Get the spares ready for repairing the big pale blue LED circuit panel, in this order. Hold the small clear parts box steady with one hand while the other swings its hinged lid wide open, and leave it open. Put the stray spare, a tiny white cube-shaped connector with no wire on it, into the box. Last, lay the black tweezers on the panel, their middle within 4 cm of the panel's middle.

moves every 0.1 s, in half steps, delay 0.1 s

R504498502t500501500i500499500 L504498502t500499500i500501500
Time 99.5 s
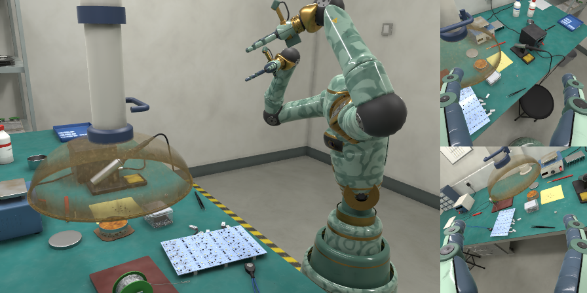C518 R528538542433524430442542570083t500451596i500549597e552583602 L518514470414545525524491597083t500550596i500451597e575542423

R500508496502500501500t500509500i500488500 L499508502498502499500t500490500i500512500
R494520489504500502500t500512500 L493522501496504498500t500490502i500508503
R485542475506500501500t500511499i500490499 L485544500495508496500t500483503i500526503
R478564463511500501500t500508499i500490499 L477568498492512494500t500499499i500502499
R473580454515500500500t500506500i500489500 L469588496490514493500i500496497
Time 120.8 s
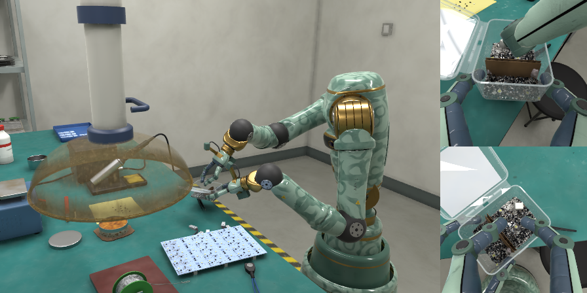C518 R491605491442577471456501590012t500488596i500511596e547590555 L496612486420544540544500590048t500529596i500470597e585626469

R547468535500490500500e499508546 L490502478500508500500
R539470534500488500500 L479502459498516499500
R526476525500490500500 L470504442498524499500
R514486513 L458506434500528500500i500546472
L449506439500528500500
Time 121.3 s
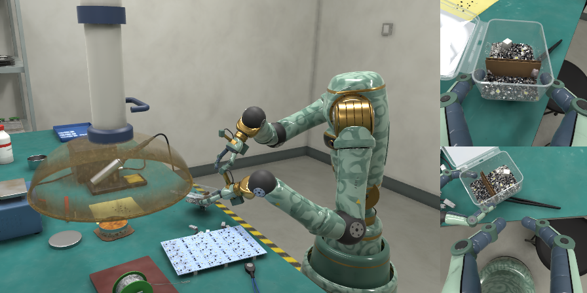C518 R500598499445577467450501586013t500488596i500512597e547592565 L492613478425545549554500584048t500529596i500470597e581622460

L442506455499526502500
L435504470499524502500
L431504479498524499500
L431506483498522499500
L442510486500518500500
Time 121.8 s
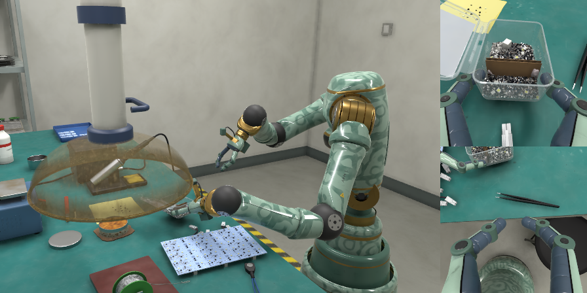C518 R501598499445577467449501586013t500488596i500512597e547593565 L475615467439545565573500568048t500529596i500470596e561612451

L457512489500514500500
L475512493
L490514498499502502500
L500512500
L502508501500500500500
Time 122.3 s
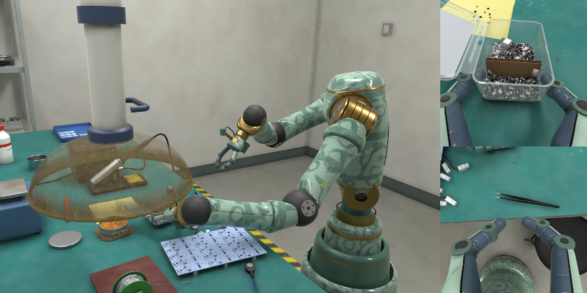C518 R501598499445577467449501586013t500488596i500512597e547593565 L465619464446545571580501560048t500529596i500470596e548605453

L502502501
hold
hold
hold
hold
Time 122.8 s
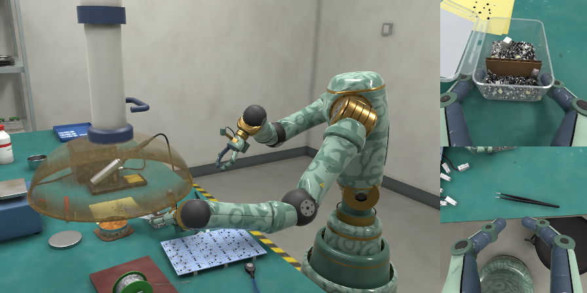C518 R501598499445577467449501586013t500488596i500512597e547593565 L464620464447545571580500560048t500529596i500470596e548605453

hold
hold
hold
Lt500482497i500528492
L504496502502500501500t500501500i500500501
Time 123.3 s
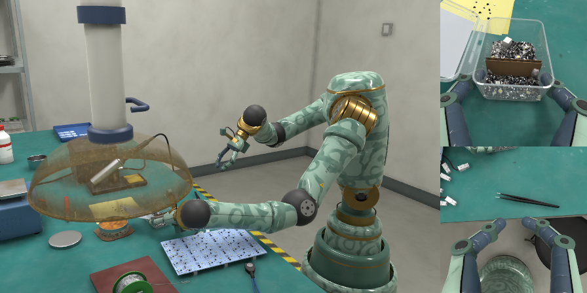C518 R501598499445577467449501586013t500488596i500512597e547593565 L464620464447545571580500560048t500529596i500470596e548605453

Lt500502500i500498500
Lt500504500i500496500
Lt500507500i500493500
L503498499
L506496496i500497500
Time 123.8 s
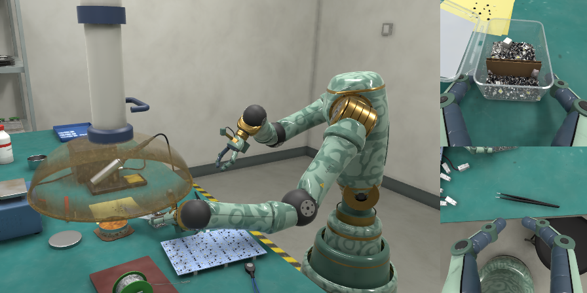C518 R501598499445577467449501586013t500488596i500512597e547593565 L465620464446544572580500560059t500535596i500465597e548605453

L511492492t500501500
L517488483
L521486479498500499500
L526484477
L531482477
